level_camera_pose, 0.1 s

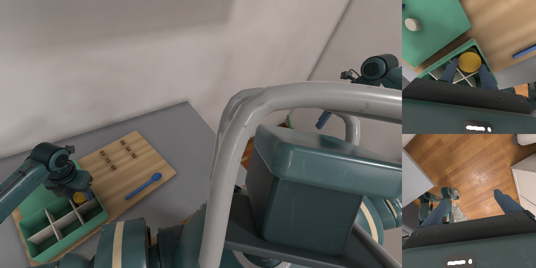R 493 449 496, 0 100 0, 97 0 24, 110. L -332 647 295, 0 100 -1, 100 0 -3, 49. Base. Camera 725, 6 74 67, 100 -9 0
R623612374500600500597500524110 L417662324500600499600500497049 B500500500

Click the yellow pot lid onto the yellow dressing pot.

L417662324501600499600499497059
